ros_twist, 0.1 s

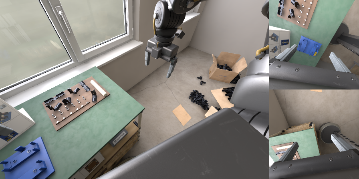R 421 -292 332, 0 0 -100, -94 -34 0, 110. L 421 289 333, 0 0 -100, -87 -50 0, 110. Base. Camera 119 -35 646, 57 -27 -77, -43 -90 0

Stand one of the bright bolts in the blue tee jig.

right_twist: {linear: {x: 0.001, y: 0.005, z: 0.003}, angular: {x: 0.00, y: 0.00, z: 0.00}}
right_gripper: {position: 0.110}
left_twist: {linear: {x: -0.001, y: 0.009, z: 0.002}, angular: {x: 0.00, y: 0.00, z: 0.00}}
left_gripper: {position: 0.110}
cmd_vel: {linear: {x: -0.003, y: 0.000}, angular: {z: 0.41}}
